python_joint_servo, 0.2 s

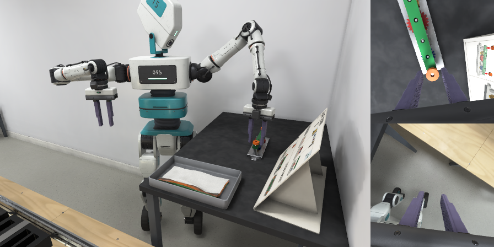R joints 94 51 -80 120 99 -100 67, 382 -204 183, 0 -1 -100, 4 -100 1, 40. L joints -16 134 -27 111 131 -40 147, 328 495 84, 0 0 -100, 49 87 0, 44. Torso joints 393. Base. Camera 1315 287 538, -93 -12 -35, -11 99 -3
right.servo_j([1.644, 0.896, -1.400, 2.087, 1.719, -1.751, 1.169])
right.gripper.move(0.040)
left.servo_j([-0.283, 2.345, -0.473, 1.943, 2.290, -0.696, 2.573])
left.gripper.move(0.044)
torso.move(0.393)
base.move(0.000, 0.000, 0.000)

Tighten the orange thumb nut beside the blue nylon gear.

left.servo_j([-0.281, 2.343, -0.475, 1.940, 2.290, -0.698, 2.570])
left.gripper.move(0.004)
